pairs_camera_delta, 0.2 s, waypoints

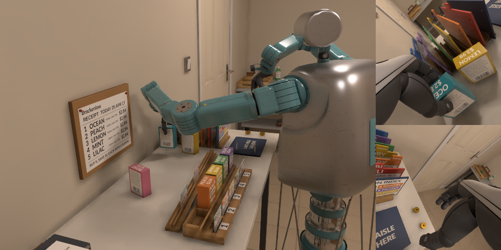R 327 -138 1460, 3 95 30, -16 -30 94, 68, tips 15 5 124, 21 88 125, 4 88 125. L -89 21 1387, 3 95 31, -34 30 -89, 31, tips 16 -21 124, 21 -67 125, 4 -67 126. Base. Camera 1406, -3 -95 -30

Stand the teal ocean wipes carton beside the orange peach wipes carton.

R: position x=+0 y=+1 z=+0 rotation rx=-0.7 ry=-0.1 rz=+0.4 grip=+1 thumb thumb_x=+0 thumb_y=+0 thumb_z=+1 index index_x=+0 index_y=+0 index_z=+1 middle middle_x=+0 middle_y=+0 middle_z=+0 | L: position x=+10 y=-4 z=-22 rotation rx=+0.3 ry=+9.5 rz=+3.0 grip=-14 thumb thumb_x=+1 thumb_y=-12 thumb_z=-3 index index_x=+0 index_y=+8 index_z=-2 middle middle_x=+0 middle_y=+5 middle_z=-2
